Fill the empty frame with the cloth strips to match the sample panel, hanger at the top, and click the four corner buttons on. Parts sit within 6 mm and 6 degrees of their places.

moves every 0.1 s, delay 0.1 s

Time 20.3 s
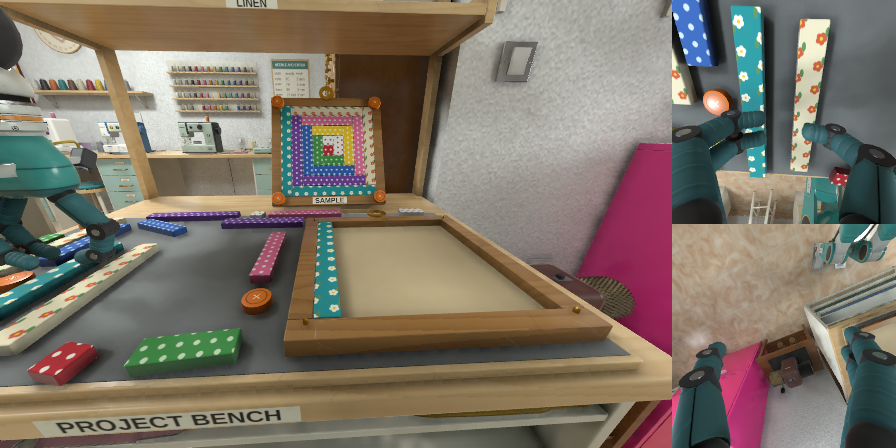C522 R614463242500600501405500532126t500425646i512574647m488574647e620433172 L414535310497600500600503504035t500526629i512475631m488475630e368440266 E518522

L480507496e497499488
L490504499e498502494
hold
L499500500
hold
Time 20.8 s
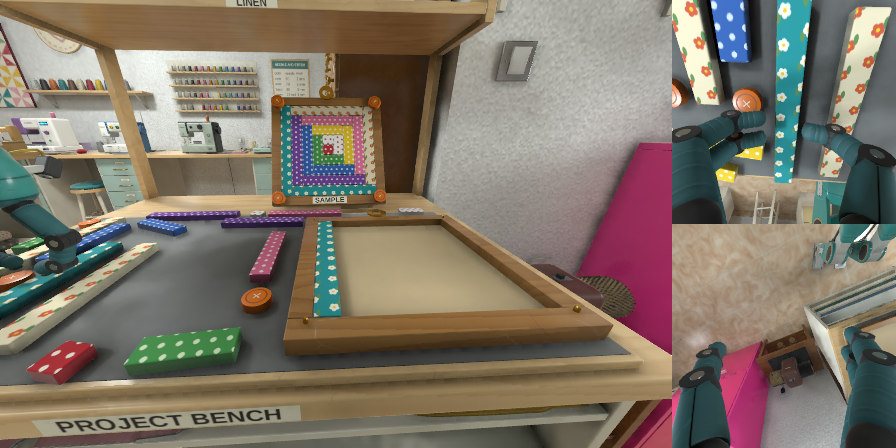C522 R614463242500600500405500532126t500425646i512574647m488574647e620433172 L408537309496600500600504504035t500526629i512475631m488475630e367440262 E518522

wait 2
L501506500
L502512500
L502511500
L501506500
L500502500
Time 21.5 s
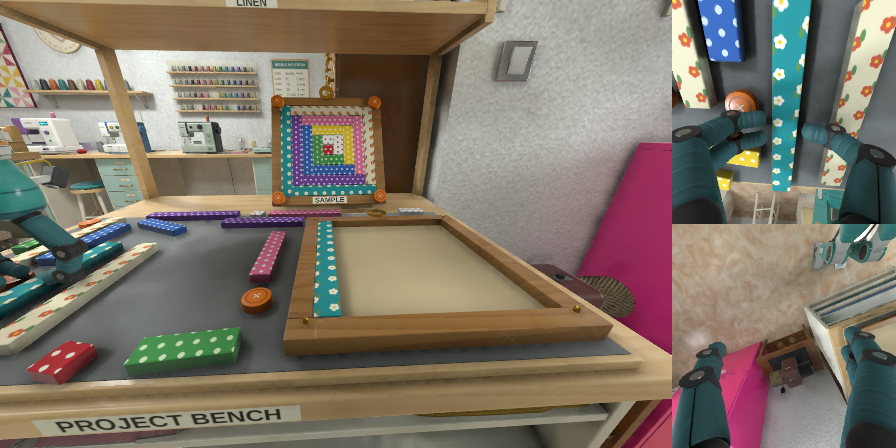C522 R614463242500600500405500532126t500425646i512574647m488574647e620433172 L408541309496600500600504503035t500526629i512475631m488475630e368441265 E518522

hold
hold
L500501500t500494500i500505500m500505500
hold
Li500505500
Lt500497500i500505500m500505500
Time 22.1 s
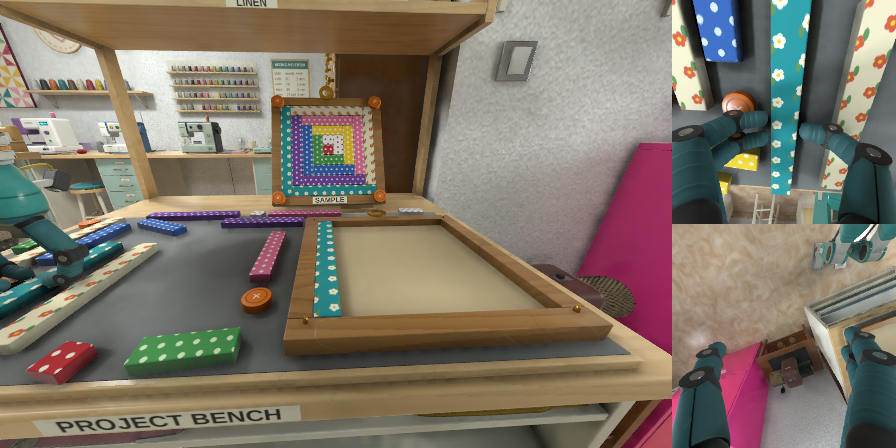C522 R614463242500600500405500532126t500425646i512574647m488574647e620433172 L408542309496600500600504504026t500522629i512478630m488478630e368441265 E518522

Li500505500m500505500
Lt500503500i500501500m500500501
Lt500501499i500501499m500500499
L500501500t500499499m500501499
Lt500497499i500503499m500503499
Lt500497499
Li500503499
Li500503499m500503499
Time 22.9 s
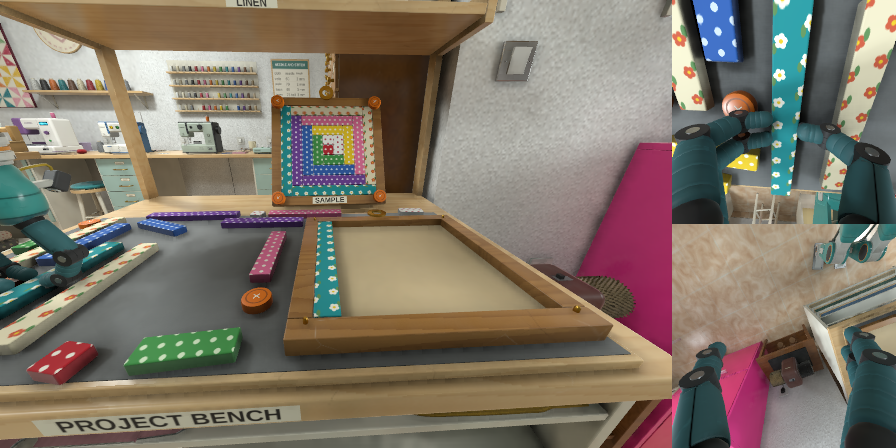C522 R614463242500600500405500532126t500425646i512574647m488574647e620433172 L408542309496600500600504504023t500521629i512482630m488481630e368441265 E518522

L500499500t500497499
L500495500
L501490500
L505484500500502500500
L513480501500505500500t500496499i500503499m500503499
L531481505500511500500i500504499
